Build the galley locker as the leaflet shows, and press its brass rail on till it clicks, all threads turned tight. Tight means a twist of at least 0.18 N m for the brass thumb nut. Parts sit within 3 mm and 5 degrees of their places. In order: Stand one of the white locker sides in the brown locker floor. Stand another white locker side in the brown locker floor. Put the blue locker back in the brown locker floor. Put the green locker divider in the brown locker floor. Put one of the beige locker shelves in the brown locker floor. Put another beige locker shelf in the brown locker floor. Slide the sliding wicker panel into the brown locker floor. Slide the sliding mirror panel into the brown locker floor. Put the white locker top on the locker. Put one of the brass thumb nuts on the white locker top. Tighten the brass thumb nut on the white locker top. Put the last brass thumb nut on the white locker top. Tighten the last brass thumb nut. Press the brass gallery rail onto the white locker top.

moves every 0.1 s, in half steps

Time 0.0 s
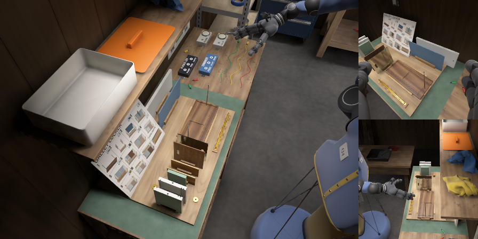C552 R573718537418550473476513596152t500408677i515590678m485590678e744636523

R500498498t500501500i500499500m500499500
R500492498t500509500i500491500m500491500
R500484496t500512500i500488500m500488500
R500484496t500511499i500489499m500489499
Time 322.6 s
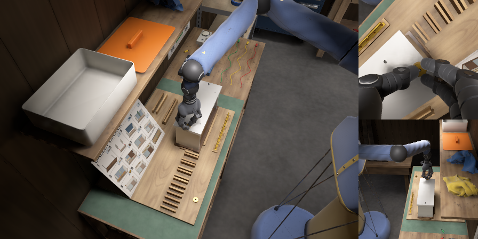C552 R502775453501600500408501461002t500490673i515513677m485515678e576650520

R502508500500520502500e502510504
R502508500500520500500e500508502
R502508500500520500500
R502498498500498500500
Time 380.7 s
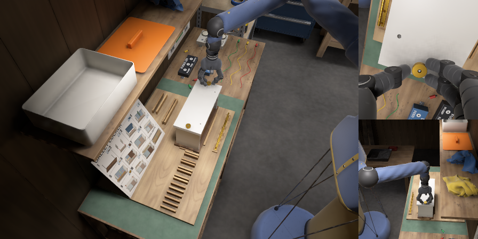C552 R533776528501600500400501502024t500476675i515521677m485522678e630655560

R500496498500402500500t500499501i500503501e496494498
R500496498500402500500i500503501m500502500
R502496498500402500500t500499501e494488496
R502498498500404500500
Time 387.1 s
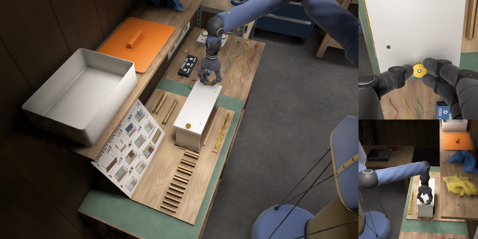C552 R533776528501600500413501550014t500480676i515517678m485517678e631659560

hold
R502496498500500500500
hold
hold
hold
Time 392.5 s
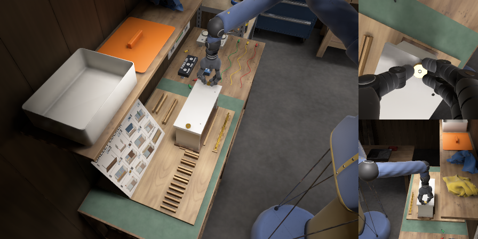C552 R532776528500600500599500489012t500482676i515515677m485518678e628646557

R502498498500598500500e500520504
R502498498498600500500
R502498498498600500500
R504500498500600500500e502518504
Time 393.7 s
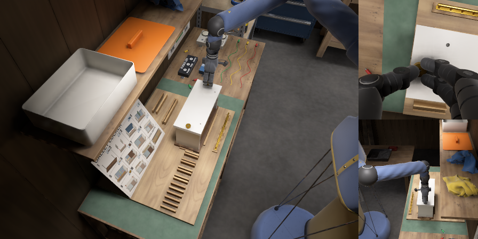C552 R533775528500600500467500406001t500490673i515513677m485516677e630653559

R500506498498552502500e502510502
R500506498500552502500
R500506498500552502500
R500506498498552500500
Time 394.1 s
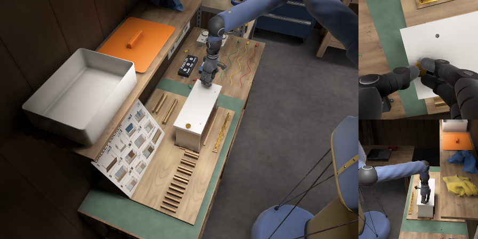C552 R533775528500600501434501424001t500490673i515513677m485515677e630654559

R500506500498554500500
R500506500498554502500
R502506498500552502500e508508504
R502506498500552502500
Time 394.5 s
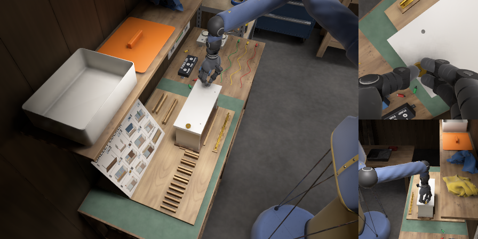C552 R533775528501600500411501455001t500490673i515513677m485516677e630656560

R500506498500546502500
R502506500500526502500
R502506500
hold
hold
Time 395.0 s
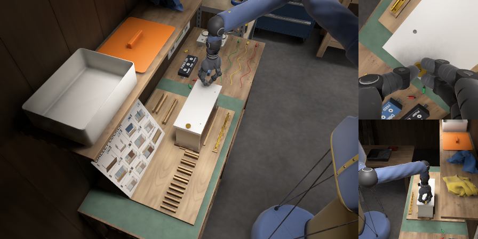C552 R533775528501600500405501470002t500490673i515513677m485515677e630657560

R502506500500520502500
R502504500500540502500
R502504500500550502500
R502504500500550500500e502506502
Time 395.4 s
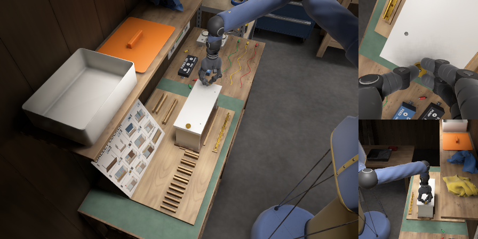C552 R533775528500600500400500496002t500490673i515513677m485516677e631658560

R502504498500550502500
R502504498500548502500
R502504500500532502500
hold
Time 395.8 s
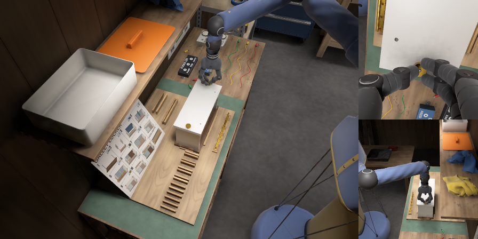C552 R533775528500600499403501523002t500490673i515513677m485516677e631659560

hold
R502496498500500500500
hold
hold
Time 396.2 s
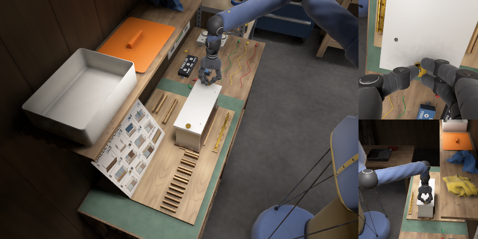C552 R533775528501600499403501523002t500490673i515513677m485515677e631659560

hold
R502496496500500500500
hold
hold
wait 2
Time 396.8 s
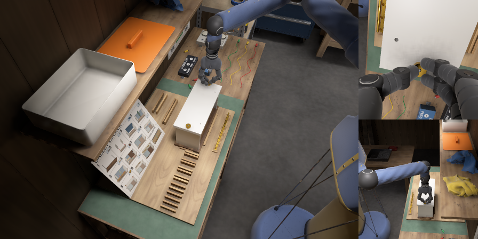C552 R533775528501600499403501523002t500490673i515513677m485515677e631659560

R502500498502500502500t500511495i500490495m500487495
R502504500t500499499i500499498m500497498e496496498
R502504500502500502500t500487503i500510501m500507501e494486496
R502504500502498502500t500483503i500513501m500510501e494486496
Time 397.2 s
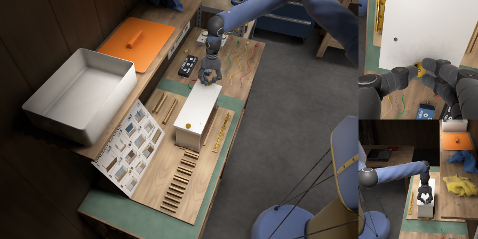C552 R533775528500600500402500522008t500487673i515517677m485518677e630657560

R504504498500490500500t500481505i500513502m500511502
R504504498500478500500t500481505i500506501m500506501
R502498500500448502500t500493502m500502500
R502494498502418502500t500501500e498492498
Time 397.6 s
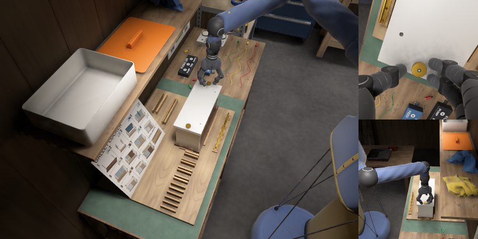C552 R533776528500600500400500495034t500469677i515526678m485526678e631656560

R502494498502402500500t500504499
R500496496502400500500e490486494
R500498498500404500500
R500496498500406500500
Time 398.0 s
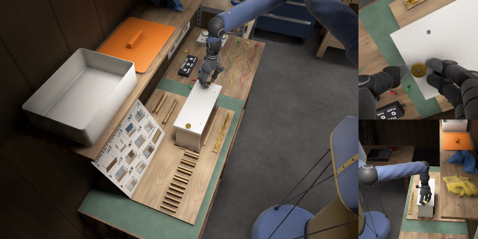C552 R533776528500600500427500431031t500472677i515526678m485526678e630653559

R502496500500428500500
R502498498502462500500
R502498498
hold
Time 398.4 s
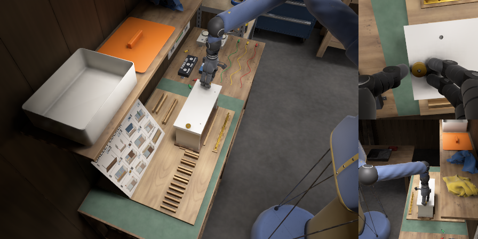C552 R533776528500600500447500415031t500472676i515526678m485526678e630652559

hold
R505486488500492500500t500502500i500498500m500499500
R507478478502484498500t500509497i500493498m500494498
R512474469504476498500t500503499i500498499m500498499
R516478459506468496500t500509497i500493498m500493498
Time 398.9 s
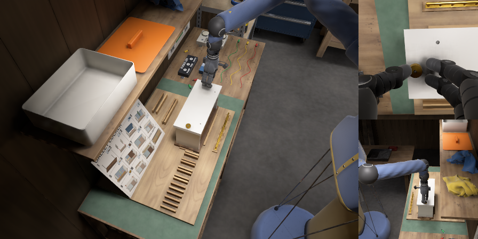C552 R534773525500600502456502410022t500478675i515522677m485522677e629650558

R520482451504464496500t500499501i500500501m500500501
R523488445504462494500t500505499i500496499m500496499
R525492445502462494500t500495502i500503501m500503501
R527496443502462496500i500503501
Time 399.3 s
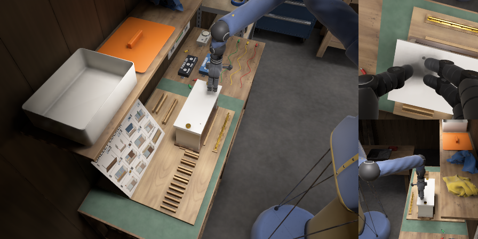C552 R538771515503600505482505402017t500480675i515520677m485520677e626648556

R529502443500462496500t500495502
R531508439500462496500m500501501
R533516440498462496500e484502493
R535524438498462498500e490504497
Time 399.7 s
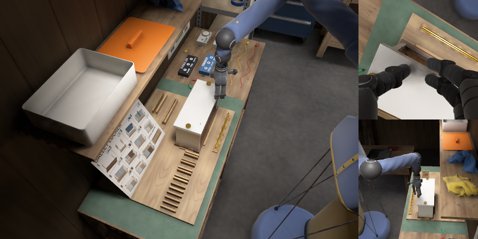C552 R544773503504600506510506401025t500475677i515523678m485523678e623647555

R535532440496462500500e490514497
R537538442494460500500e492522500
R535544446494460500500e496526504
R529548449494462502500e496528504
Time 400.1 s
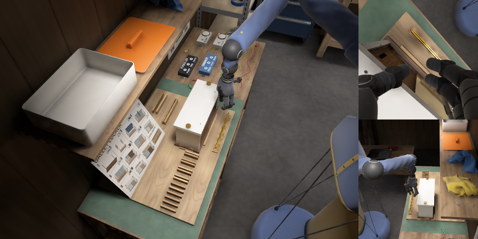C552 R551781491502600504538503407025t500475677i515523678m485523678e620650554

R522552453494462502500e494532504
R518552459494462502500
R514550465494462502500e498552506
R508548468496462504500e503558510
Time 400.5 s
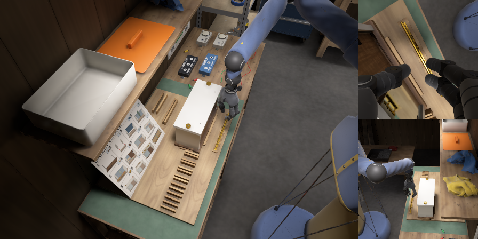C552 R554792483501600500562500421025t500475677i515523678m485523678e617657554

R503544474498462504500
R499540478498462502500
R495536480500462502500
R495534482500462502500
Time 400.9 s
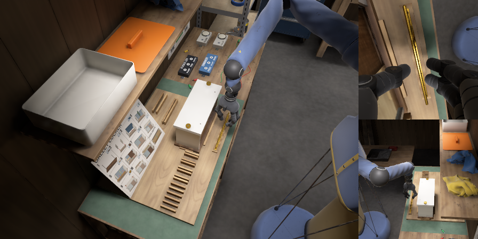C552 R554802478500600499581500441025t500475677i515523678m485523678e613664552

R493530486502466500500
R493526488502472500500e477510487
R495520490502480500500e484506491
R496516494502486502500e492508496
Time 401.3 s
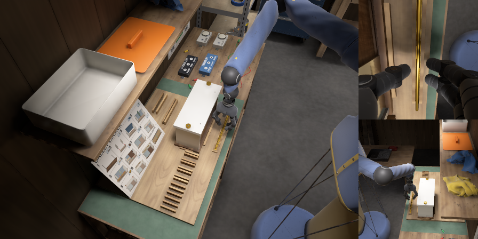C552 R552808476500600500591500460025t500475677i515523678m485523678e608666549

hold
hold
hold
hold
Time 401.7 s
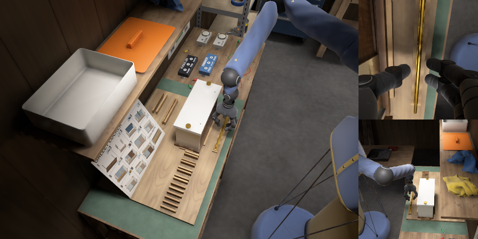C552 R552809476499600501593501462025t500475677i515523678m485523678e607667549

R500498496
hold
hold
hold
R502506498
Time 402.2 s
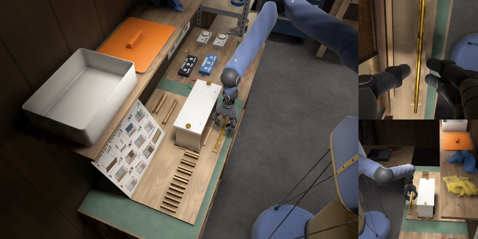C552 R552810476499600501593501462025t500475677i515523678m485523678e607667549

R504518498
R504526498500498498500
R504526498e500532502
R504522498e510538506
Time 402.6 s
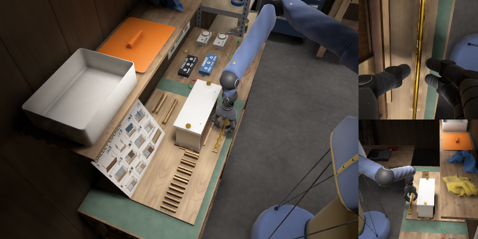C552 R552815476500600501593500463025t500475677i515523678m485523678e606671549

R504514498
R502506498e510520506
Re508514504
hold
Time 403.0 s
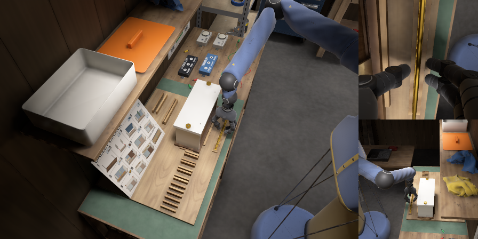C552 R552817476500600501593500463025t500475677i515523678m485523678e607675549

hold
hold
hold
Rt500505500i500496500m500495500
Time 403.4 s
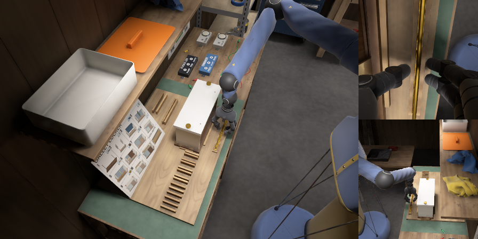C552 R552817476500600501593500463024t500476677i515523678m485523678e607675549

hold
Rt500505500i500495500m500495500
Rt500505500i500495500m500495500
Rt500505500i500495500m500495500
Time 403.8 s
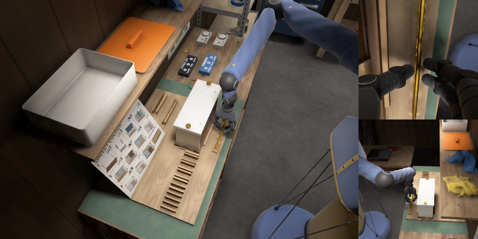C552 R552817476500600501593500463011t500483677i515517678m485516678e607675549

Rt500505500i500495500m500495500
Rt500505500i500495500m500495500
Rt500501500i500495500m500495500
Rt500505498i500497499m500496499
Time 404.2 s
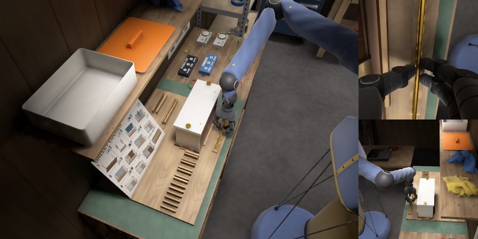C552 R552817476500600501593500463005t500485677i515512679m485512679e607675549

Rt500516492i500490495m500489495
Rt500525487i500483492m500482491
Rt500527485i500480490m500480489
Rm500479490
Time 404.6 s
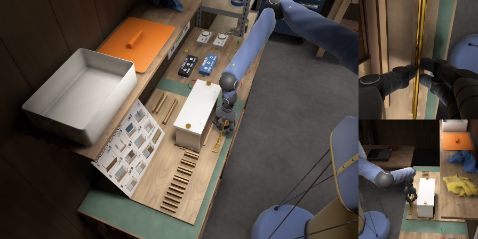C552 R552817476500600501593500463002t500487676i515512677m485511678e607675549

Rt500526486
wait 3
R502490496
R502484496
R502480498
R502478498
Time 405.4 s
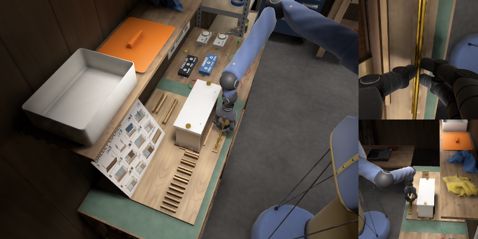C552 R552815476500600501593500463002t500487676i515512677m485511678e608674550

R502468498
R502454496
R506432494500500498500e512462507
R512414493500500496500e514454507
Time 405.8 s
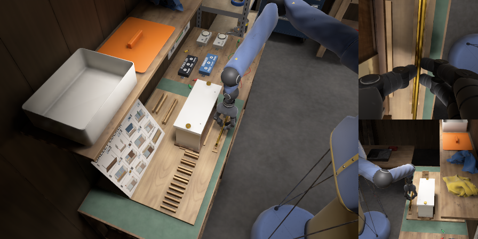C552 R553806476500600500593500463002t500487676i515512677m485511678e610670551

R512400491500500496500e521450511
R514394491498500496500e524446509
R508388494498500496500
R500386498
